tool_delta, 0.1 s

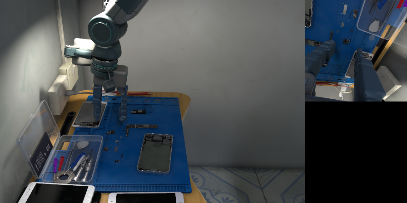R -141 469 796, -15 99 5, -99 -15 -2, 53. Camera 527, 0 47 88, 100 -1 0

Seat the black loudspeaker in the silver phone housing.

R452461506505503502500
